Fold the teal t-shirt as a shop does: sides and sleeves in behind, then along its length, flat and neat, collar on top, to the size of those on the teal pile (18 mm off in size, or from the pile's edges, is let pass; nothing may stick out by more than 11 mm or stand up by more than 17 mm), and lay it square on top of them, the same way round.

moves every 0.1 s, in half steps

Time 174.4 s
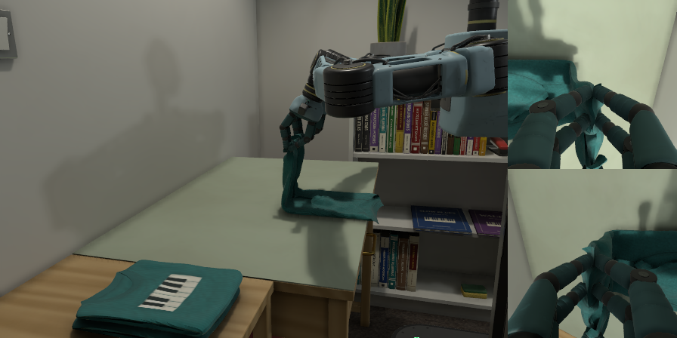C514 R537549567461591514586542471000t519494632i519509632m481506630r481488632e602506622 L526549535460591513413458527000t519508632i519492632m481492631r481508632e548508453

R458498515 L458498515e497492513 B482500500
R458498515 L458498515 B483501500
R458500515 L456500517 B483501500
R458498515 L458500515 B482501499
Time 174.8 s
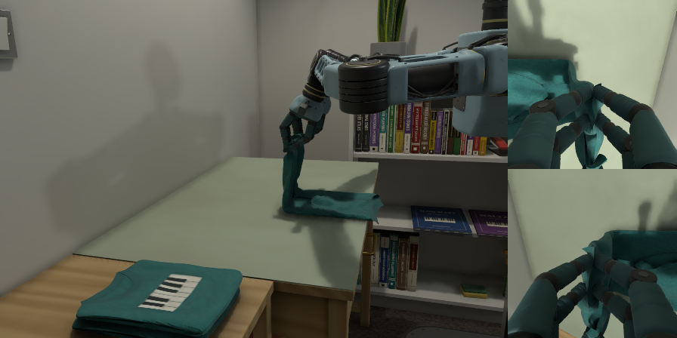C514 R537549567461591514586542471000t519494632i519509632m481506630r481488632e608506618 L526549536460591513413458527000t519508632i519492632m481492631r481508632e555507453

R458498515 L458500515 B482501499
R461498515 L461498515 B483501500
R459498514 L459498514 B483500500
R458500515 L457498512 B483500500
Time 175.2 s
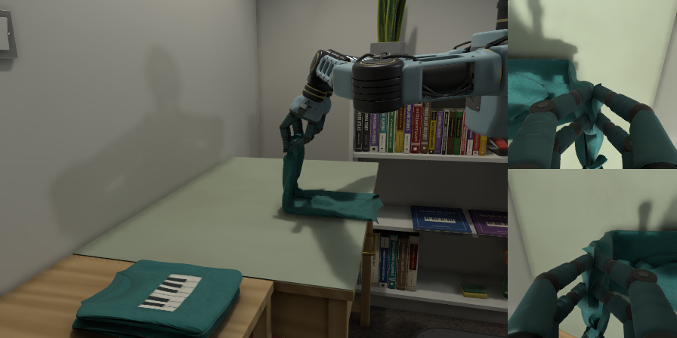C514 R537549567461591514586542471000t519494632i519509632m481506630r481488632e613506613 L526550536460591513413458527000t519508632i519492632m481492631r481508632e561507454

R461498515 L461498515 B484501499
R462498513 L462498513 B484501500
R462498513 L462498513 B484501500
R463498512 L462498513 B484500500
